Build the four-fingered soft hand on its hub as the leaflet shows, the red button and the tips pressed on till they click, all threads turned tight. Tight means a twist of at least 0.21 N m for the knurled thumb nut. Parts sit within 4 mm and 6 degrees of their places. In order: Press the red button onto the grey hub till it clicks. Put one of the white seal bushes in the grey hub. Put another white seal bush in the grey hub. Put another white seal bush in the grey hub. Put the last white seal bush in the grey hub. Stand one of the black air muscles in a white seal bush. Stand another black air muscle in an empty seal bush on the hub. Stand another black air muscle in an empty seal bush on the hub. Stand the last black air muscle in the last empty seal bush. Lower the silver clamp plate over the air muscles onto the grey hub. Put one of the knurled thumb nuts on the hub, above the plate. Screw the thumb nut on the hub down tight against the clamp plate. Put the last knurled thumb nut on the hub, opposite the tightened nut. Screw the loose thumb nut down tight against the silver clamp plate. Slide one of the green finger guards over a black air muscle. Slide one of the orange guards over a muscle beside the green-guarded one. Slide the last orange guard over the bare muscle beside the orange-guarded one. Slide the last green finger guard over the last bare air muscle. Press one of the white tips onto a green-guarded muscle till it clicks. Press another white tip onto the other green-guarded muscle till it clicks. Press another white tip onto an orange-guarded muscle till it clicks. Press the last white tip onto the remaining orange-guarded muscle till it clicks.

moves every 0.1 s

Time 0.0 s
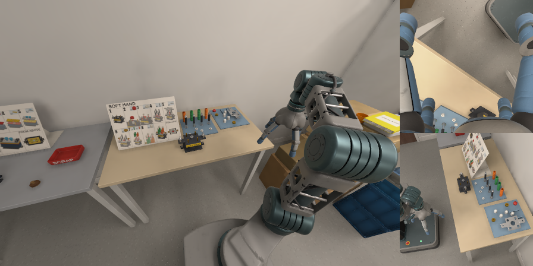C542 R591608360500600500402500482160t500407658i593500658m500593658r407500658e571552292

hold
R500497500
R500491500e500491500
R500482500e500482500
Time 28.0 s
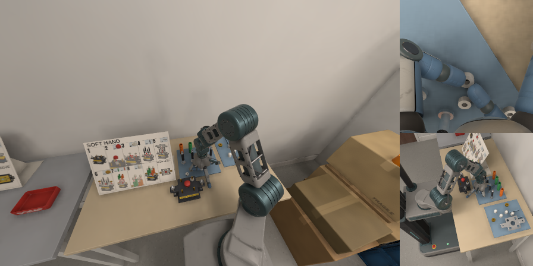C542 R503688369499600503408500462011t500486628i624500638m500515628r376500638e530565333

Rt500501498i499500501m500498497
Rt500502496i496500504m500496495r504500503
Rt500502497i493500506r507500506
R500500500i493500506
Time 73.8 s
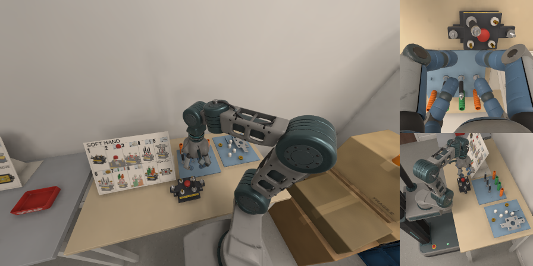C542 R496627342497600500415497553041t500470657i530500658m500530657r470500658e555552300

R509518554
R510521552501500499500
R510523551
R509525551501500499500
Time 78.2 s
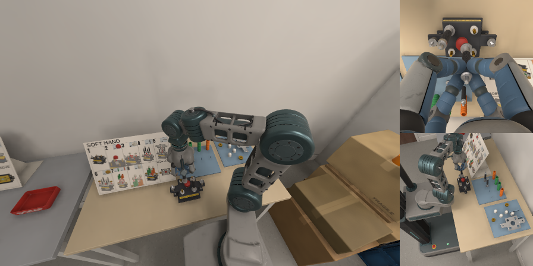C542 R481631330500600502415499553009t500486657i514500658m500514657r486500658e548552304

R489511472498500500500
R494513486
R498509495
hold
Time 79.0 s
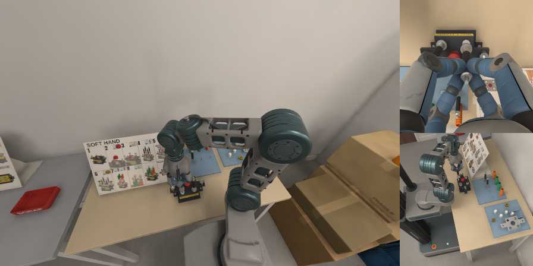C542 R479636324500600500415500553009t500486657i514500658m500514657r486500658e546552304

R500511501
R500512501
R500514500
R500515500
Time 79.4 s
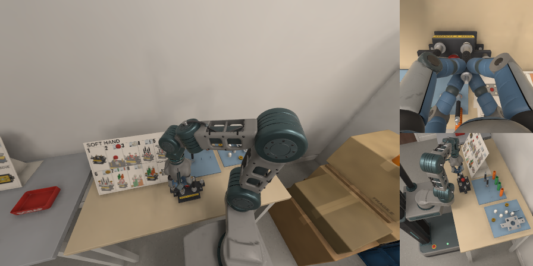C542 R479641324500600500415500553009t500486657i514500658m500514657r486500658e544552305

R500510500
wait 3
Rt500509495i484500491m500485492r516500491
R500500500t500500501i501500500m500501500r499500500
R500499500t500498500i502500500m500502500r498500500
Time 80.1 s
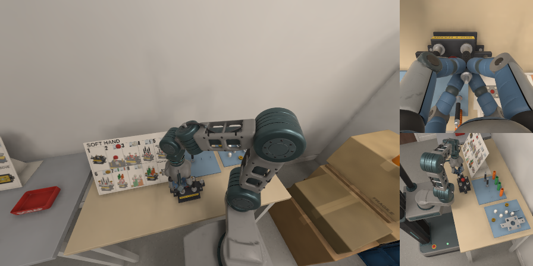C542 R479643324500600500415500553010t500486657i515500658m500515657r486500658e544552305

R500498500t500496500i504500500m500504500r496500500
R500494500t500490499i511500499m500510499r489500499
R500486500t500484500i516500499m500515500r484500499
R500475501t500489500i512500499m500511500r488500499
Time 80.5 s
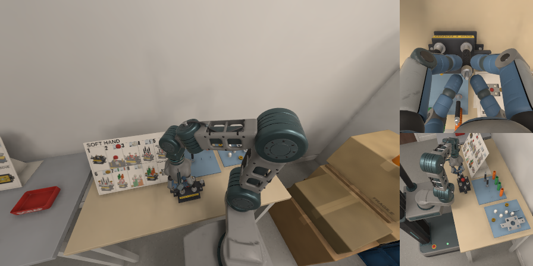C542 R479640324500600500415500553029t500476657i524500658m500524657r476500658e545552305

R500466504i506500500m500506501r494500500
R503468518
R506476535
R508491546
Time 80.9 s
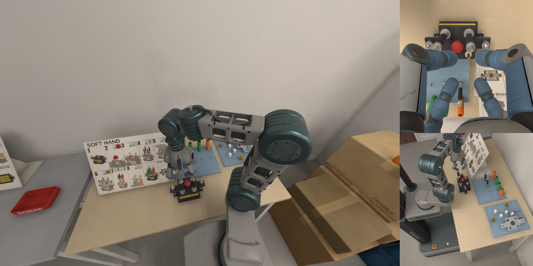C542 R480627332499600500415500553041t500470657i531500657m500530658r470500658e546552304

R508505550
R508515551
R508519550
R509522549
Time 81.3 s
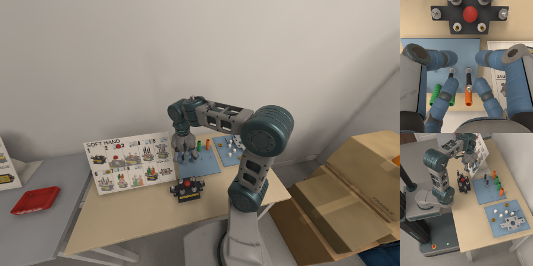C542 R483632353500600499415501553041t500470657i530500658m500530658r470500658e539552310

R508523549e486507526
R508523549e487509529
R508524547e487511529
R507524542
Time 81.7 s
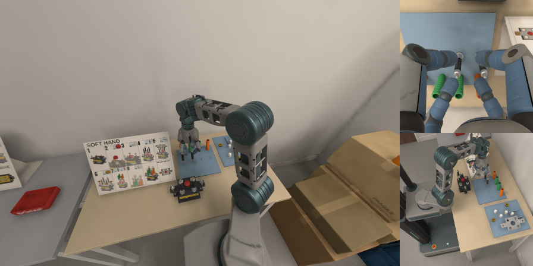C542 R486641373500600499415501553041t500470657i530500658m500530658r470500658e532556322

R506523536
R504519525
R502514514
R501507505
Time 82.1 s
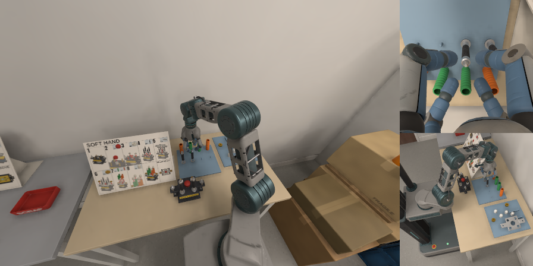C542 R488649384500600499415500553041t500470657i530500658m500530658r470500658e529560330

hold
R500500500501500500500
hold
hold
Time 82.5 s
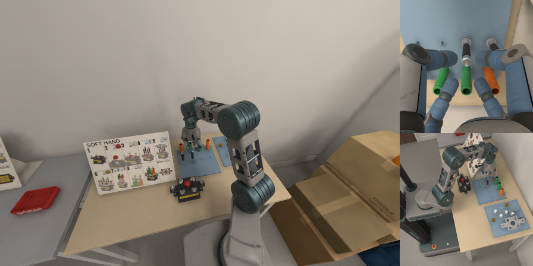C542 R488650385500600500415500553041t500470657i530500658m500530658r470500658e529560330

R500504500t500504500i495500500m500495500r505500500
R500510499
R500518499i495500500m500495500r505500500
R500522500t500504501i495500500m500495500r505500500
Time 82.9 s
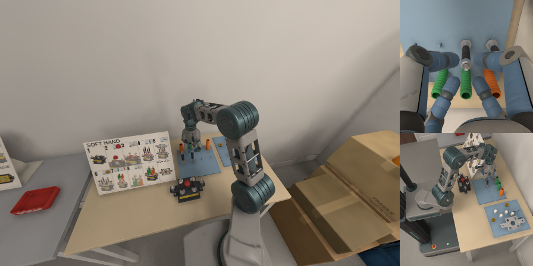C542 R488654384500600500415500553033t500474657i526500658m500526658r474500658e528561331

R500520500t500504501i495500500m500495500r505500500
R500514500t500505500i495500500m500495500r505500500
R500507499t500506500i495500500m500495500r505500500
Rt500506500i495500500m500495500r505500500
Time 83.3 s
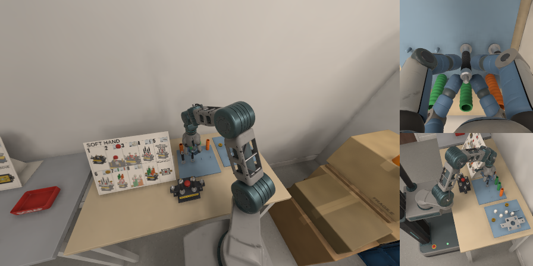C542 R488660384500600500415500553022t500479658i521500658m500520658r479500658e526562333

Rt500505500i495500500m500495500r505500500
Rt500506500i495500500m500494500r506500500
Rt500506500i495500500m500494500r506500500
Rt500501500i497500500m500499500r501500500
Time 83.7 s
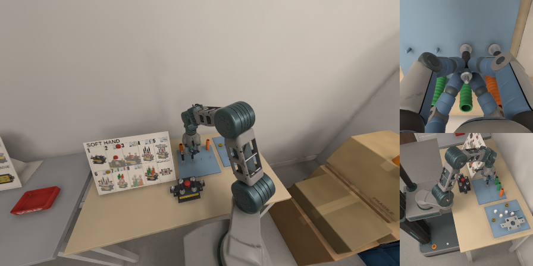C542 R488660384500600500415500553013t500485659i516500658m500516659r484500658e526562333

Rt500508495i489500494m500488493r512500493
Rt500515490i478500486m500477485r523500485
R500499500t500520487i471500480m500470479r530500479
R500494500r529500481
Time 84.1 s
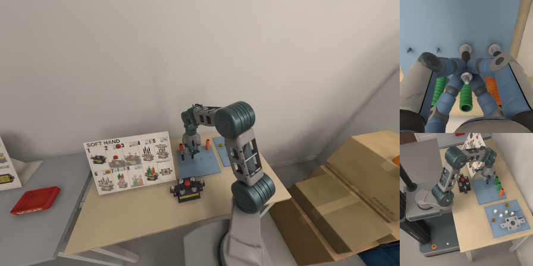C542 R488660384500600500415500553010t500486657i514500657m500514657r486500657e527562333

R500487500m500471481
R500476496t500518489
R501467489
R501465475
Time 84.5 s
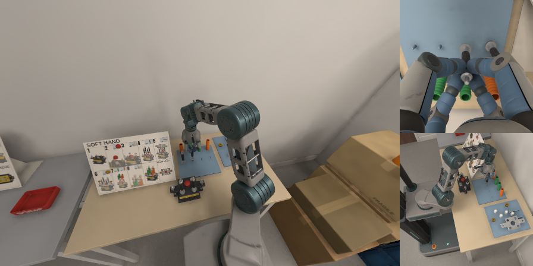C542 R488651382500600500415500553009t500486657i514500657m500514657r486500657e529559328

R502468462
R502473455
R502478452
R502482453
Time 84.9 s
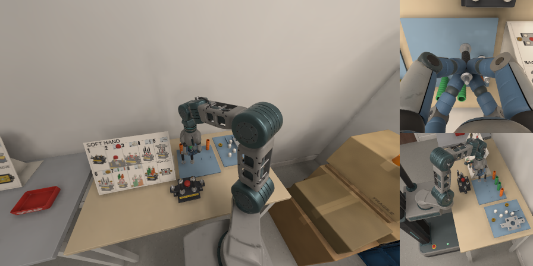C542 R489639365500600501415499553009t500486657i514500657m500514657r486500657e538553314

R502485455
R502489457
R502492461
R501498471
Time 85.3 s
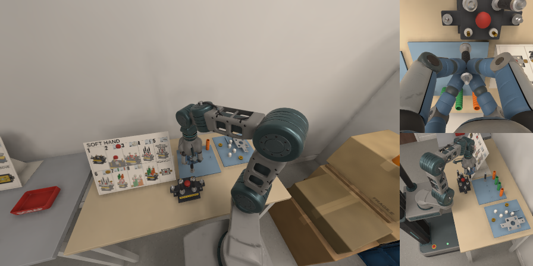C542 R490634347500600501415499553009t500486657i514500657m500514657r486500657e547552304

R500503483
R500503493
R500501498
R500500499
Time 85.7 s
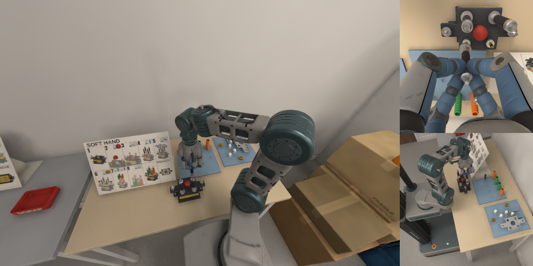C542 R490634342500600500415500553009t500486657i514500657m500514657r486500657e549552303

hold
R500501500
R500503500500500501500
R500506500500500502500
R500505500
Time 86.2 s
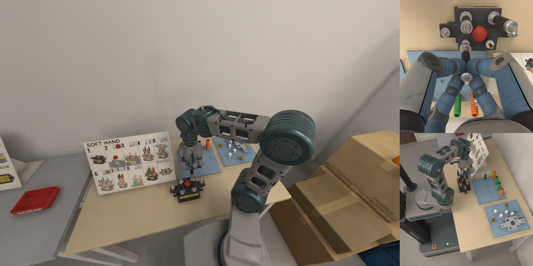C542 R490635342499600500415499553009t500486657i514500657m500514657r486500657e549552303

hold
hold
hold
R500502500
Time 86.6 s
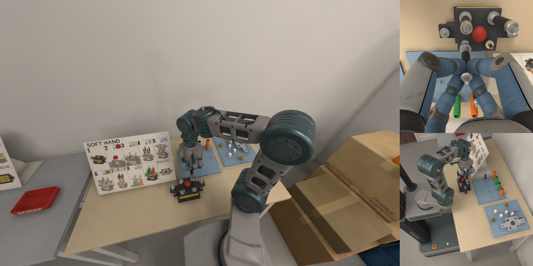C542 R490636342498600500415498553009t500486657i514500657m500514657r486500657e549552303

R500506501
R500510501
R500512500
R500512499
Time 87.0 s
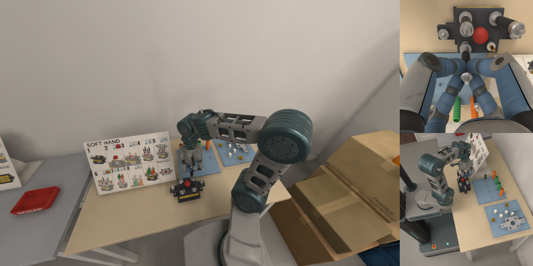C542 R490641342498600500415498553009t500486657i514500657m500514657r486500657e548552304

R500510500
R500506500
hold
Rt500517490
hold
Rt500513493i478500487m500478486r522500487
Rt500505498i492500496m500492496r508500496
R500499500t500499500i501500500m500501500r499500500
Rt500497500i503500500m500503500r497500500
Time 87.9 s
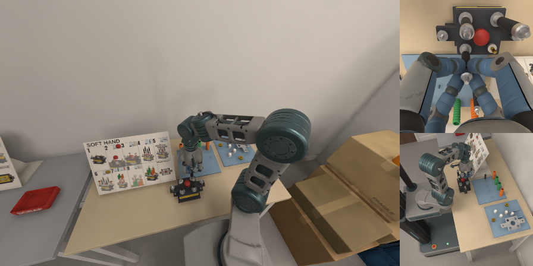C542 R490643342498600500415498553012t500485657i515500657m500516658r485500657e547552304

R500497500t500495500i505500500m500505500r495500500
R500492500t500492500i508500500m500508500r492500500
R500485500
R499473502t500496500i504500500m500504500r496500500
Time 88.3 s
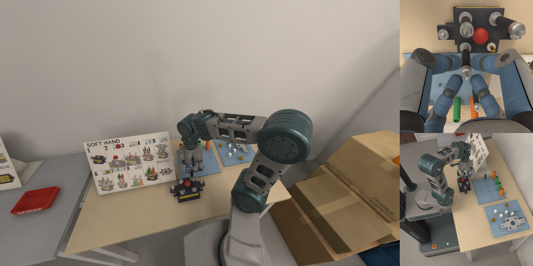C542 R490641342498600500415498553024t500479657i521500657m500521658r479500658e548552304

R497462507
R492459519500501500500
R486462532500502499500
R482468542500503499500e470501525
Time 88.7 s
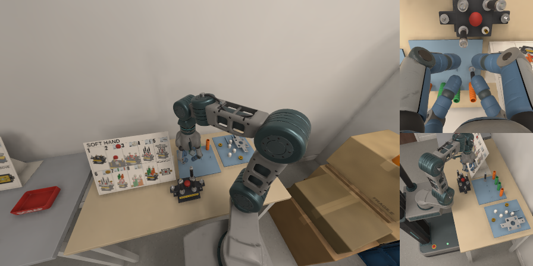C542 R487623350498600500416498554028t500476657i523500657m500524658r476500658e545552305

R480475547500503499500e466503531
R480484550500503499500e463506534
R478495550500502499500e462510535
R480515543501502499500e468512531
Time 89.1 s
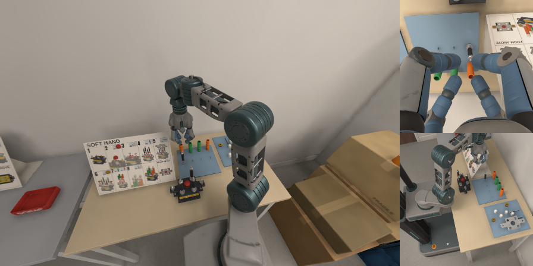C542 R478616369500600499418500557028t500476657i523500657m500524658r476500657e530555319

R485534535501502500500e477512525
R490548523
R494554514501501500500
R497553507
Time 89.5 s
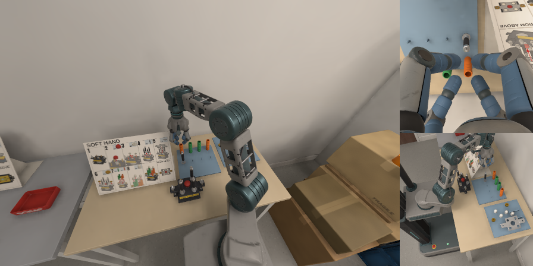C542 R473634380500600499419501559028t500476657i523500657m500524658r476500657e522559328

R499548503
R500536501
R500522500
R501510500
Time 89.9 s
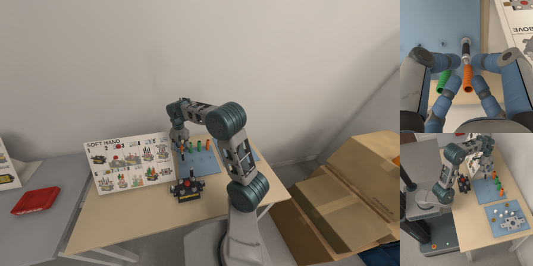C542 R473649381500600500419500559028t500476657i523500657m500524658r476500657e520562331

hold
hold
hold
R500505500
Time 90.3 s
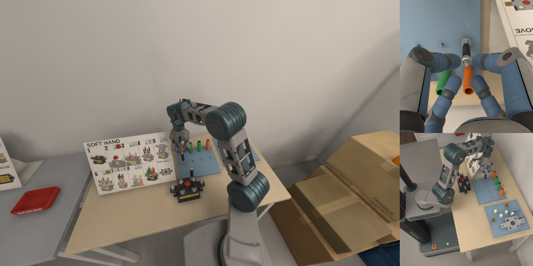C542 R473650381500600500419500559028t500476657i523500657m500524658r476500657e520562331

R500511500
R500518499
R500522499
R500520500
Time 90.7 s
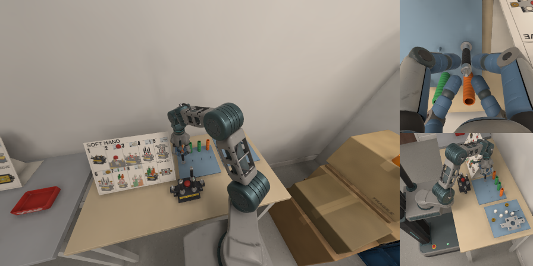C542 R473658381500600500419500559028t500476657i523500657m500524658r476500657e518563332

R501514500
R500506500
hold
R500500500
hold
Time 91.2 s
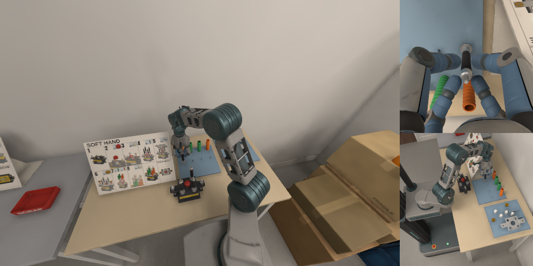C542 R473661381500600500419500559028t500476657i523500657m500524658r476500657e518564333

Rt500504500i495500500m500495500r505500500
hold
Rt500504500i495500500m500495500r505500500
Rt500504500i495500500m500495500r505500500
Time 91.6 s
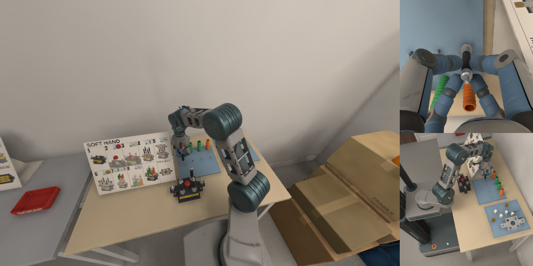C542 R473661381500600500419500559021t500480657i520500657m500520658r480500658e518564333

Rt500504500i495500500m500495500r505500500
Rt500504500i495500500m500495500r505500500
Rt500504500i499500500m500494500r503500500
Rt500501500i498500499m500498499r502500499
Rt500507496i487500493m500487493r513500493
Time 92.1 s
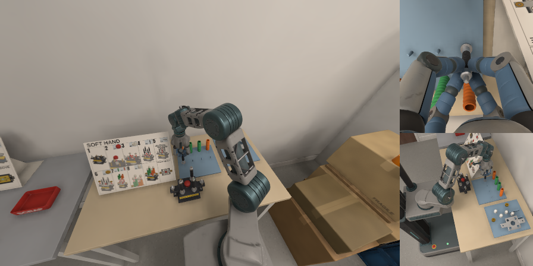C542 R473660381500600500419500559013t500484658i516500658m500516659r484500658e518564333

Rt500514492i476500486m500477485r524500486
R500499500t500518488i470500480m500470479r530500480
R500494500i471500481m500471481
R500487499t500517490
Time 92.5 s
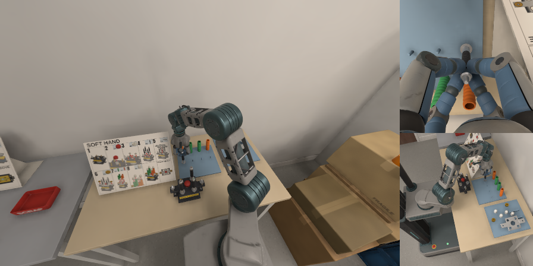C542 R473660381500600500419500559009t500485656i514500657m500514657r486500657e518564333

R502479496
R505473490
R509474477500501500500
R512477466
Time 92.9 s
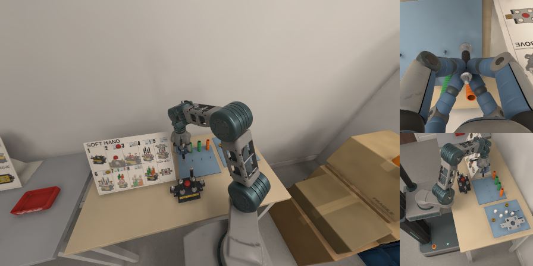C542 R476649374500600501420499559009t500485656i514500657m500514657r486500657e523559327

R510477458499499500500
R506476454499498500500
R500475452499497499500
R496476453499496499500
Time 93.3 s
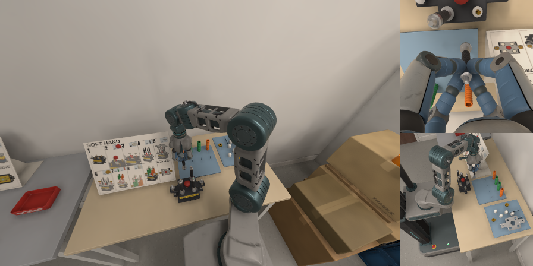C542 R477638355500600501418499557009t500485656i514500657m500514657r486500657e533554315

R494481456499496500500
R494487460499497500500
R495495470499498500500
R496502481
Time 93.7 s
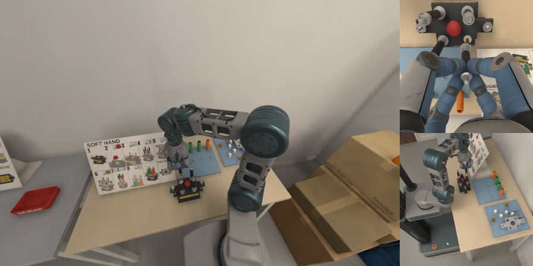C542 R476634340500600501416499554009t500485656i514500657m500514657r486500657e539552308

R498504491499499499500
hold
hold
R500500501
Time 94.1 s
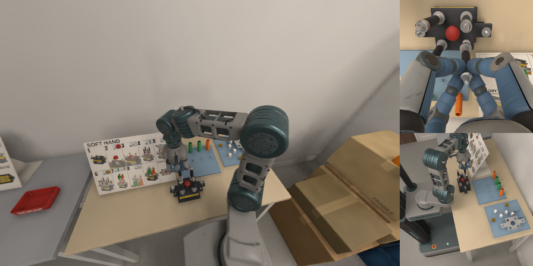C542 R475635339500600500415500553009t500485656i514500657m500514657r486500657e538552308

hold
hold
R500503500501500502500
R500506500501500503500
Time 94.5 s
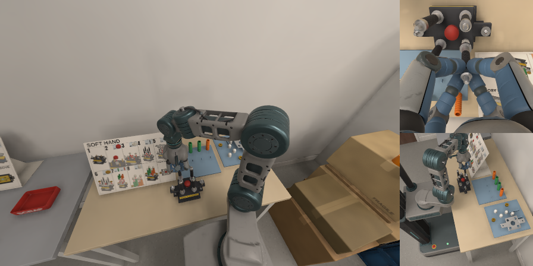C542 R475636339499600501415499553009t500485656i514500657m500514657r486500657e539552308

R501505500501500502500
hold
hold
hold
R500503499
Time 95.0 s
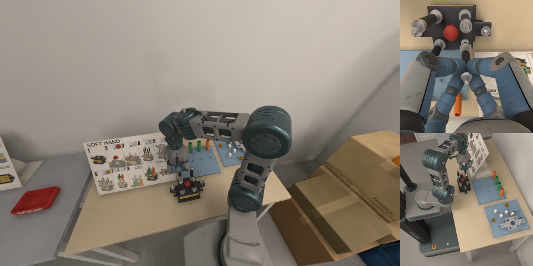C542 R475637339498600502415497553009t500485656i514500657m500514657r486500657e539552307

R500506499t500516491m500471481
R500510499
R501512500
R500512500
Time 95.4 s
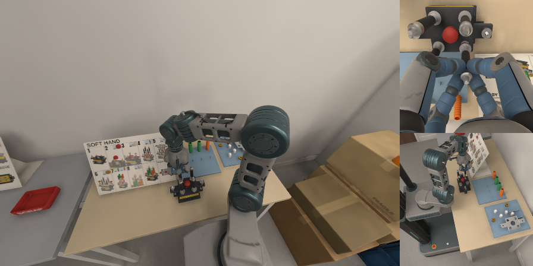C542 R475641339498600502415497553009t500485656i514500657m500514657r486500657e538552308

R500510500
R500506500
hold
hold
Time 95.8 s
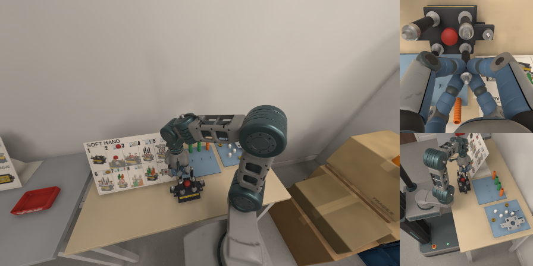C542 R475643339498600502415497553009t500485656i514500657m500514657r486500657e538552308

hold
Rt500512494i478500487m500478487r522500487
R500499500t500504498i492500496m500492496r508500496
Rt500499500i501500500m500501500r499500500
R500498500t500497500i503500500m500503500r497500500
R500494500t500495500i505500500m500505500r495500500
R500489500t500490500i510500499m500511499r490500499
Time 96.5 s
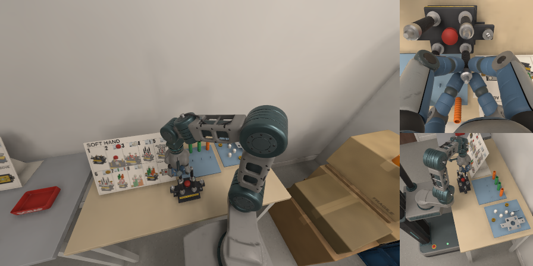C542 R475642339498600502415497553016t500482656i517500657m500517658r483500658e538552308

R500481500t500492501i509500500m500509500r491500500
R500475500t500496501i506500500m500506500r494500500
R500478500
R500486500
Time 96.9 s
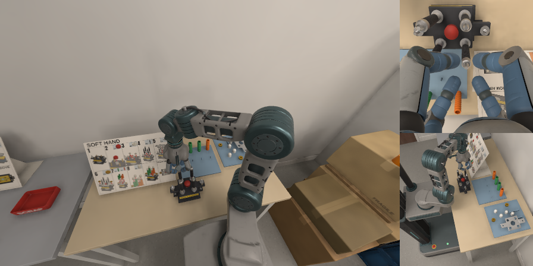C542 R475633339497600502415497553032t500475657i526500657m500525657r474500657e540552307

R500493500
Rt500499500
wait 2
Rt500497501i505500502m500503501r495500502
Rt500481505i525500506m500520505r480500505
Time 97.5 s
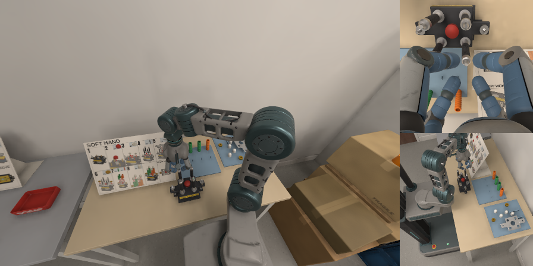C542 R475631339498600501415497553033t500474657i526500657m500526658r474500658e541552306

Rt500459506i555500504m500544506r434500500
Rt500442501i578500490m500557501r422500491
Rt500453496i568500482m500551495r428500481
Rt500470493r455500478
